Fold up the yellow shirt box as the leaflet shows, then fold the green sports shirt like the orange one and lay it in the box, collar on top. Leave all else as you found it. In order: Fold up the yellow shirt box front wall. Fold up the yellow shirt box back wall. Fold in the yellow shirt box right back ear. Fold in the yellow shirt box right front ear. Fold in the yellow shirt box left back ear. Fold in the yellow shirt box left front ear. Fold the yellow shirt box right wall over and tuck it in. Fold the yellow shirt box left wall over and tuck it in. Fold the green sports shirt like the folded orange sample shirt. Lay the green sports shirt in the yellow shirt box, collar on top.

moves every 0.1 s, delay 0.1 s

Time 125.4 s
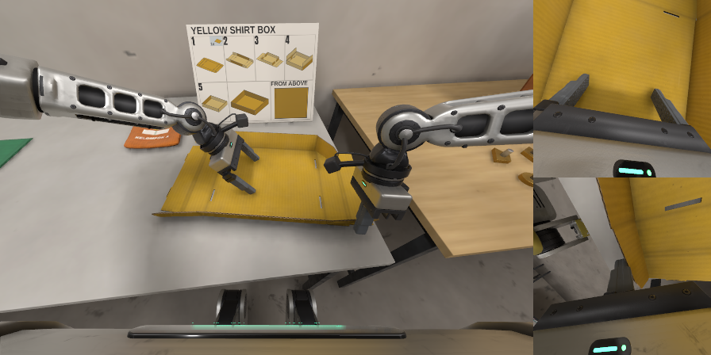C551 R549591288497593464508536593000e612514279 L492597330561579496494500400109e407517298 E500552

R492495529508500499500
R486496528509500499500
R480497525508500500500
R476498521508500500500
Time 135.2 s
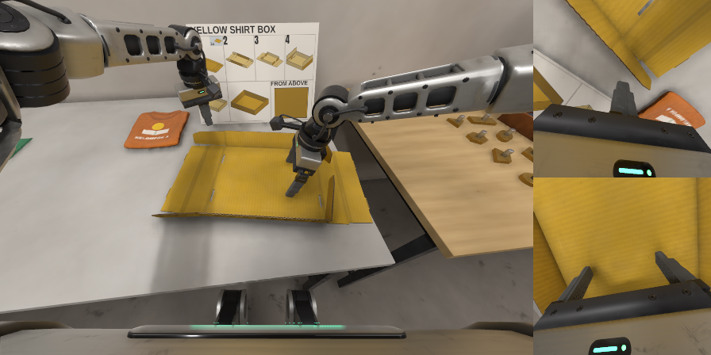C551 R515596327474597502508500600110e591517297 L453585375499600505414502449000e429516306 E500552

hold
R500499500
R500499499
R500499499
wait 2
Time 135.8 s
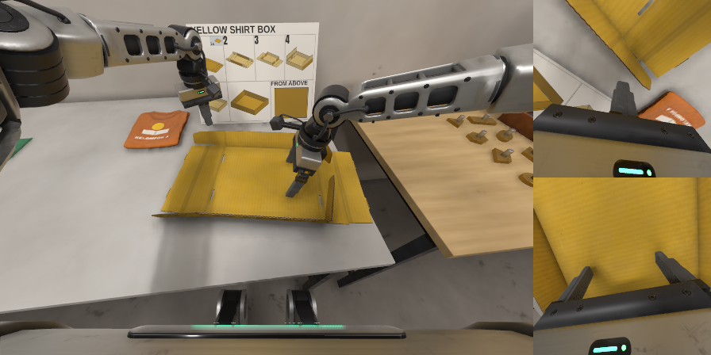C551 R515595326474597502508500600110e591517297 L453585375499600505414502449000e429516306 E500552

R500501500
R500505500
R500508500
R500507500
R500505500
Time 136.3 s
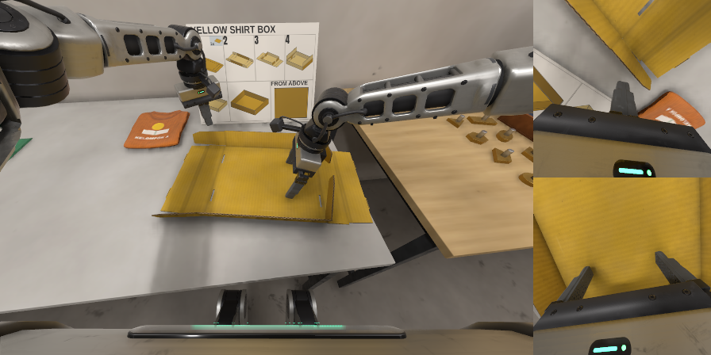C551 R515597326474597502508500600110e591518298 L453585375499600505414502449000e429516306 E500552

R500506500
R500507500
hold
hold
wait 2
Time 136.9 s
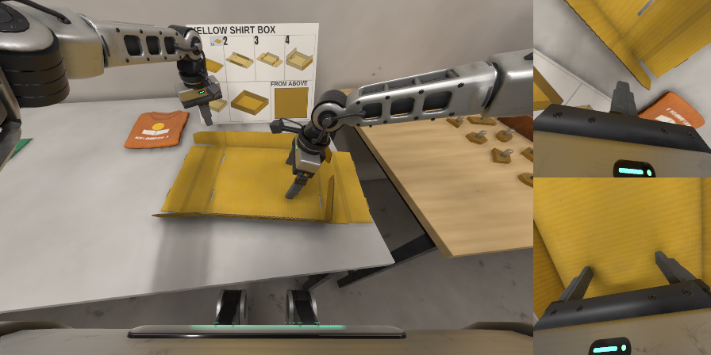C551 R515598327474597502508500600110e591518298 L453585375499600505414502449000e429516306 E500552

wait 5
L499511499
L498521498500499500500
L497523497
L497518495
